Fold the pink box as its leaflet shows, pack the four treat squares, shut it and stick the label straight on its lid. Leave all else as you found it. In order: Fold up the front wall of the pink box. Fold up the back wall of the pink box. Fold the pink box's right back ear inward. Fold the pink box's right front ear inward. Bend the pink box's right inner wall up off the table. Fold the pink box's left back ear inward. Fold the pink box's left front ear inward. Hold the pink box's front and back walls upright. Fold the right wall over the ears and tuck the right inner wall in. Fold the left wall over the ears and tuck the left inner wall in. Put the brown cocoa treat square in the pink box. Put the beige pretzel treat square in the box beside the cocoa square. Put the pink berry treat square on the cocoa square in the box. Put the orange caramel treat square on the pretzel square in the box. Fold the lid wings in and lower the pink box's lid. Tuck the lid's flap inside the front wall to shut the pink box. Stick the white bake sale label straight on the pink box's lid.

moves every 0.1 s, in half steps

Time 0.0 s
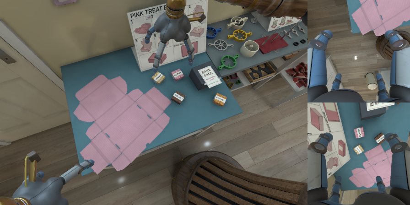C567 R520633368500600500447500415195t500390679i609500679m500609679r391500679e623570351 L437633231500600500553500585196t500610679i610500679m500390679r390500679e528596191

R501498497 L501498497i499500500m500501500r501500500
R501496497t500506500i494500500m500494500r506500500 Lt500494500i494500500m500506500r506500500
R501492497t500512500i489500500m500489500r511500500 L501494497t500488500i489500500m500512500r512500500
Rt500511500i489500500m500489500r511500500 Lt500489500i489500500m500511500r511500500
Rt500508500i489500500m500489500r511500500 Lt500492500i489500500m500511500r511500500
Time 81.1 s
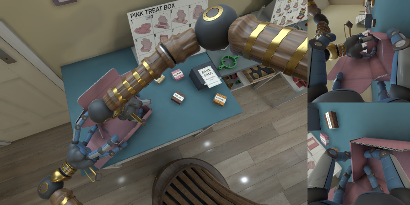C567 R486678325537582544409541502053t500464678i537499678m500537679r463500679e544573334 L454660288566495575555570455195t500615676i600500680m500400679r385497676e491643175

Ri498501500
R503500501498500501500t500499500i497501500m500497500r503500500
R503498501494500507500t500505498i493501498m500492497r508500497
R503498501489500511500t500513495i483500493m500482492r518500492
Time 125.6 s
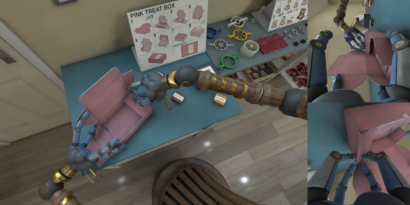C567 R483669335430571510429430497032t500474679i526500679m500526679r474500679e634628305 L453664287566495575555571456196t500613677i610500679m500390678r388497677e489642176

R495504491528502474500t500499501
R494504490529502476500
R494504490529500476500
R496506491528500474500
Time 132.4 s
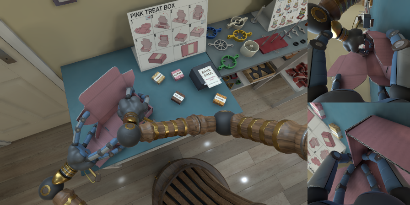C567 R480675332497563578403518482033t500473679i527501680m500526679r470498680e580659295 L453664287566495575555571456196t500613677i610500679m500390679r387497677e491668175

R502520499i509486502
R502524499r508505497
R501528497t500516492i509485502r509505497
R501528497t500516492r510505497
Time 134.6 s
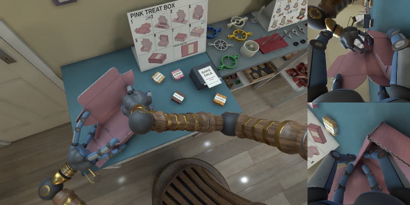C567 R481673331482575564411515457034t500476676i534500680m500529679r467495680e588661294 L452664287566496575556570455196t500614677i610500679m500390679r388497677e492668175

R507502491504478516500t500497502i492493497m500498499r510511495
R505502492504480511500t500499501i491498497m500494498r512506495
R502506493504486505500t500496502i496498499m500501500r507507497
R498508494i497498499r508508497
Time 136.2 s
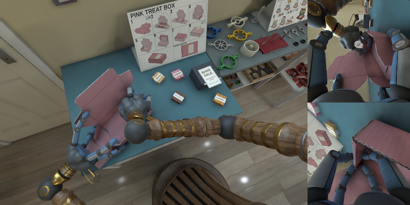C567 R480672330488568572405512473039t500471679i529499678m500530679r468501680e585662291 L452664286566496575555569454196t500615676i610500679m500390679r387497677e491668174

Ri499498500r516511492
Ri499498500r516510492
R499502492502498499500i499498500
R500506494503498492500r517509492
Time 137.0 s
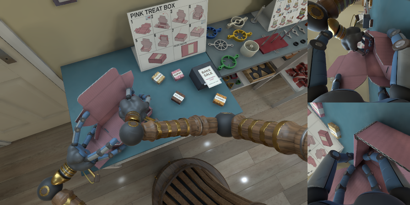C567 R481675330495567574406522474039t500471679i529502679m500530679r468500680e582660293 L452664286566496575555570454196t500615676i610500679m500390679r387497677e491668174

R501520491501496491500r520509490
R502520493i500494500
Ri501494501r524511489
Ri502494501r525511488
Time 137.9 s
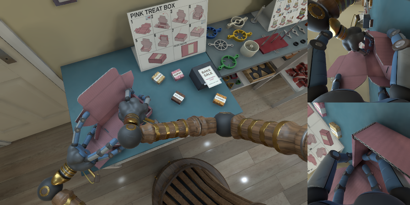C567 R481676329497565576407526474039t500471679i527501678m500530679r465498680e581660293 L452664286566496575555570455196t500615676i610500679m500390679r387497677e491668175

R503528497494496490500i504493502r532514484
R504528499493498492500i504493502r534515483
Ri505493502r535516482
Rr536516481
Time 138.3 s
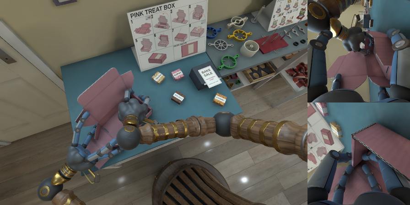C567 R480676329498564577408528474040t500470679i528501678m500530679r463496681e580659294 L452664286566496575555570455196t500615676i610500679m500390679r387497677e491668175

Rt500501500r538517481 L505496507t500497502r502502501
Ri506493503r539517480 L508486510t500499500r501501500
Rr540518479 L511478511t500500499i501500500m500499500r499500500
Rr541518478 L508482510t500499500i502500499m500498499r499499499
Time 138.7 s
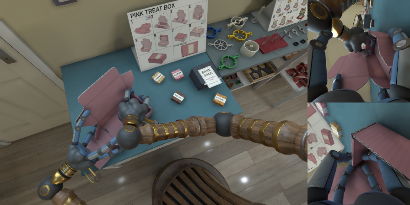C567 R481676329498564577408528474040t500470679i528501678m500530679r464497681e580659294 L454662287566496575555570455196t500618674i611500679m500389678r385498676e491668175

Ri507493503r542519477 L501490504t500499500i502500499m500497499r498499499
Rt500502499r543519476 L493494492t500500499i503500498m500497498r498500498
Ri507492503r543519475 L481494479t500503498i507500496m500493496r494501496
Rr543520475 L463490461t500508494i512500492m500488492r489502492
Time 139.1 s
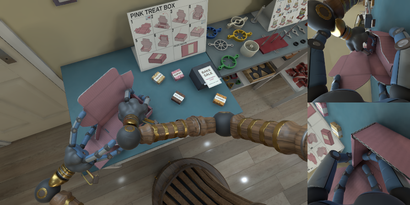C567 R481676329498564577407528475039t500470679i528500678m500530679r464497681e580659294 L451660284566495575556570456196t500621673i616500676m500384675r381498673e491668174

Ri508492503 L451486446t500509493i512500492m500488492
L447484441t500504496r495501496
Rr543520474 L451486446497500503500t500489507i495500503m500505503r504501503
L463498461487502511500t500484511i488500508m500513508r511501508
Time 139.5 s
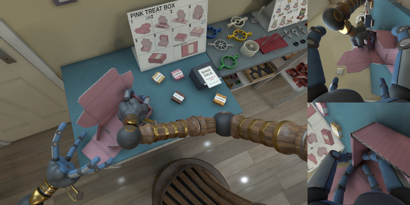C567 R481676329498564577407528475039t500470679i529500679m500530679r465498680e580659294 L439658272566498575555570455196t500620672i621500672m500378671r377500670e486667173

Rr543521474 L478512476478502519500i488500508r511501508
Rt500502499 L493520492473500525500t500491504i488500505m500511505r512500507
Rr543521473 L503526503472500526500t500494502i487500503m500511503r513500504
Ri507491503 L510528509473500523500t500495501i489500501m500509502r512500502
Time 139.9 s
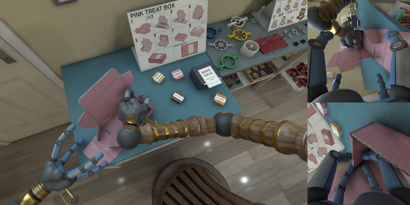C567 R481676329498564577407528475039t500470679i529501679m500530679r465499680e580660294 L438664270564524573542569441194t500607679i605500679m500394678r393500679e483666172

L511528511476500520500t500496500i489500500m500511501r511500501
Ri507491503 L511524513481500516500t500495500i488500500m500501500r511500500
Rr543520473 L512516515484502513500t500494500i488500500r512500500
L508506510t500491500i488500500r512500500
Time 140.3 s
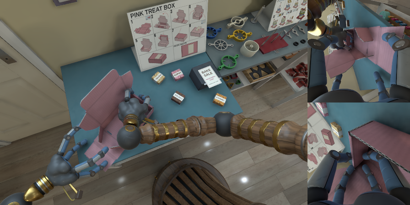C567 R481675329498564577407528475040t500470679i530500679m500530679r465500680e580660294 L440669273561540568534564432185t500600679i590500679m500396678r408500679e484666173

Rt500503498r543520473 L503502503497500503500t500491499i488500500r512500500
Lt500491499i488500500r512500500
Rt500504498 Lt500492500i488500500r512500500
Lt500492500i488500500r512500500
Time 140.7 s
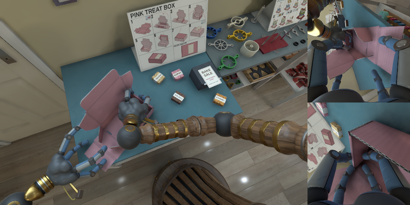C567 R481675329498564577407527475040t500470679i530500679m500530679r466500680e580660294 L440669272560541568534564431173t500588679i575500679m500395678r423500679e484666173

Lt500493500i488500500r512500500
Ri506492502r543521473 L503498501t500493500i495500500r511500500
Lt500493500i495500500r505500500
Lt500492500r504500500
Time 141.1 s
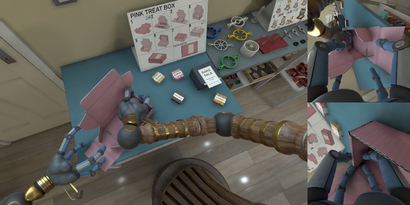C567 R481675330498564577407527475040t500470679i530500679m500530679r466500680e580660294 L440669272560541568534564431164t500579679i567500679m500395678r433500679e484666173

Lt500492500
Rt500504499i505491502 Lt500493500
Lt500493500
Lt500500501i497500500m500505501r503500500
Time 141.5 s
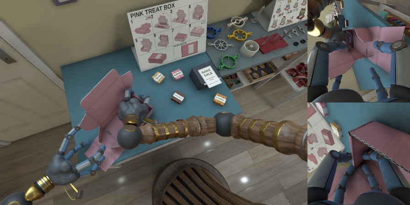C567 R481675330498564577407527475039t500470679i530500679m500530679r466500680e580660294 L440669272560541568534564431154t500569679i565500679m500396678r435500679e484666173

Lt500491499i484500497m500521503r516500497
Rt500504498 Lt500497500i501500500m500503500r499500500
Lt500496500i505500501m500503499r495500501
Ri504491502r542520474 Lt500496500i500500501m500504500r500500501
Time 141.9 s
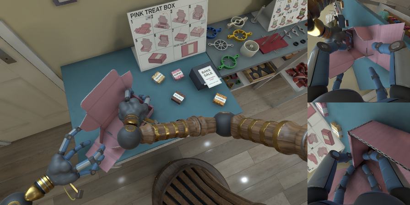C567 R481675330498564577407527475039t500470679i530500679m500530679r466501680e580660294 L440669272560541568534564431141t500565679i563500679m500405679r437500679e484666173

Rt500505498 Lt500483497i478500495m500527502r522500495
Lt500501500i502500500m500499500r497500500
Li510500501m500502499r490500501
Rr542519474 Lm500520497
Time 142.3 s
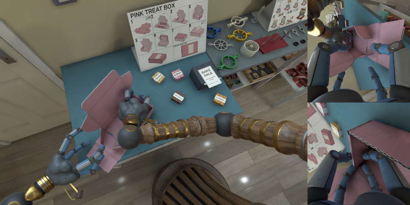C567 R481675330498564577407527475040t500470679i530500679m500530679r466501679e581660294 L440669272560541568534564431130t500563679i561500679m500414680r438500679e484666173

Ri503491501 Lm500523498
L499498498t500506500i508500500m500511499r492500500
Rr541518475 L490492487t500512500i512500500m500495500r488500500
R502528495488496492500t500506497 L479486474t500516500i516500500m500486500r484500500
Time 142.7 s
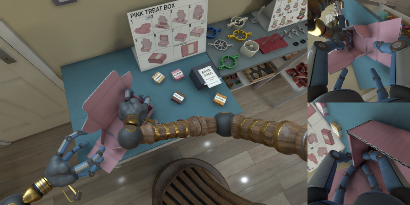C567 R481675330497564577407527474040t500470679i530500679m500530679r466502679e581660294 L438668270560541568534564431126t500573679i572500679m500428679r428500679e483666172

R504514494483490494500 L470486460t500517500i518500500m500481500r482500500
R506500493478486498500i502491501r541517476 L476490456502498499500t500494500i494500500m500505500r506500500
R509492496471482503500i500491500 L514498464505490496500t500486500r511500500
R511486500466480507500t500502499i496491498m497501501 L551506482509482495500i489500500m500511500r511500500
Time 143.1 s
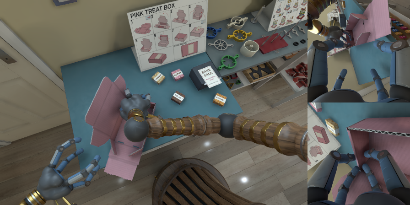C567 R481672328486574566409518461032t500475677i538499682m504527678r479515675e585661292 L437667262557538573539565435124t500571679i572500679m500427679r428500679e486667170

R510474505465486509500t500498501i492492497m496502501r530504481 L568512510507484495500t500497500i495500500m500509500r505500500
R508464503468496510500t500496502i490493496m494503502r524500484 L566512532505490496500t500496500i495500500m500505500r505500500
R506470493474504504500t500496502i488496495m493503502r520498486 L546510536504494499500i495500500m500505500r505500500
R505484485480506499500i488497495m491503502r515496489e480482527 L523506527t500499500i498500500m500502500r502500500
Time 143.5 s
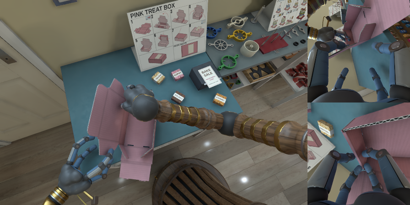C567 R482667327481586548409503458039t500472679i533493680m508530679r488514671e585661294 L449669269552534578545567441113t500566679i567500679m500433679r433500679e502671170

R502492489490504497500i490498496m490501501r510497493e492480535 L509502512t500499500i498500500m500503500r502500500
Ri491499496m489500500r506496495e501478542 Li498500500
Ri493503497m489499499r503497497e507478545 L504500499
R504500500i495504498m488498499r500497499e507478547 Lt500499500i498500500m500502500r502500500
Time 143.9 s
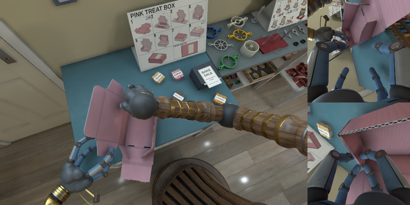C567 R482667326482587546409503459041t500471679i526494677m501531680r486509671e585657302 L449669269552534578545567441111t500566679i565500679m500436679r434500679e503670170

Ri497502499m489498499r498497501e507474547 Li499500500m500500499r501500500
R502500499i499503500m492498499r496497502e505472547 Lm500499500
Ri500503500m496498499r495500503e505470547
Ri503503501m496498498r493499503e504468548
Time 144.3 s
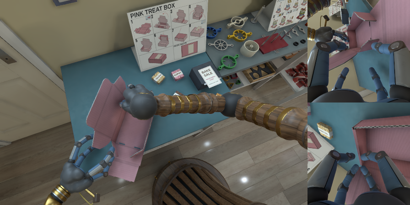C567 R482667326482587547409503459039t500471679i525498677m492530679r481506674e587651312 L449669270552534578545567441111t500565679i565500679m500435679r435500679e503671170

Ri504502502m506499500r490495505e503466546
Ri504501502m508500500r491495504e503464546
Rr494496503e503462546
Rm503500500e500462545
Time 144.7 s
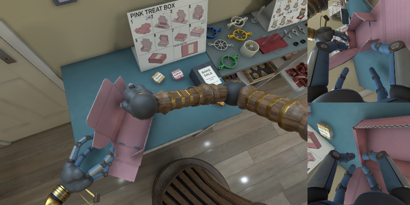C567 R482667326482587547409503459038t500471679i529500679m499529679r472500679e588643322 L449669270552534578545567441111t500565679i565500679m500435679r435500679e503670170

Re500460545
Re498456544
Re497454542
Re497454542
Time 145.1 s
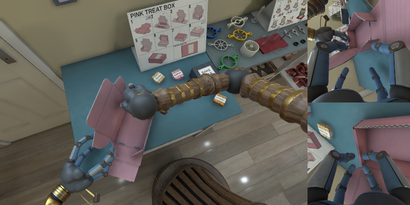C567 R482667326482587547409503459038t500471679i529500679m500529679r471500679e588634332 L449669270552534578545567441111t500565679i565500679m500435679r435500679e503670170

Re496452540
Re494450539
Re493446537
Re492446535
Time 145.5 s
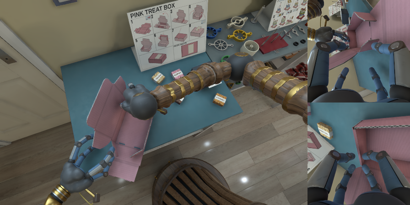C567 R482667326482587547409503459038t500471679i529500679m500529679r471500679e587623340 L449669270552534578545567441111t500565679i565500679m500435679r435500679e503671170

Re491444533
Re489444532
Re488442530
Re487442527
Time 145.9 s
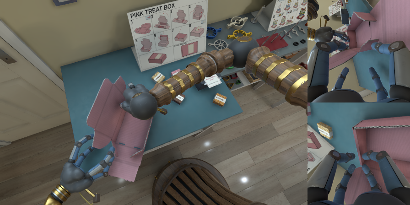C567 R482667326482587547409503459038t500471679i529500679m500529679r471500679e584610347 L449669270552534578545567441111t500565679i565500679m500435679r435500679e503671170

Re486440525
Re483438524
Re483436522
Re481436518
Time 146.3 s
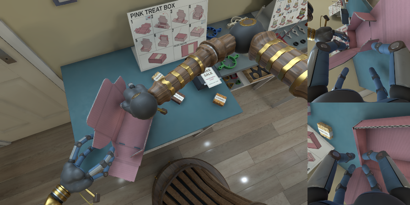C567 R482667326482587547409503459038t500471679i529500679m500529679r471500679e581597352 L449669270552534578545567441111t500565679i565500679m500435679r435500679e503671170

R501498497497500499500t500502500i498500500m500498500r502500500e480438514
R504494488488506496500t500508500i492500500m500493500r508500500e490466508
R508488476476512494500t500512500i488500500m500489500r512500500e503500501
R506494472469514493500t500501499i498500499m500498499r502500499e505518496
